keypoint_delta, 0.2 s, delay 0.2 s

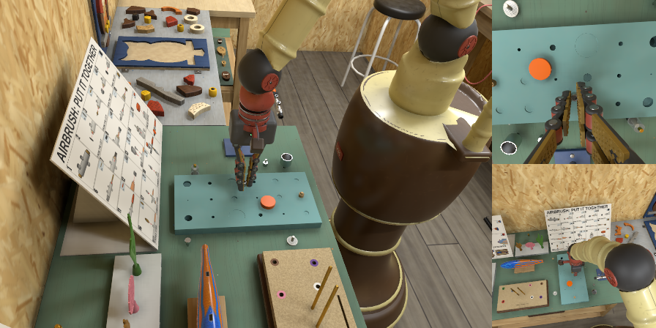R 61 651 645, 0 100 -2, -99 -1 -12, 8. Base. Camera 713, 7 68 73, 100 -10 0

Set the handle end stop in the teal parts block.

R502518495495499506504500507 B500500500
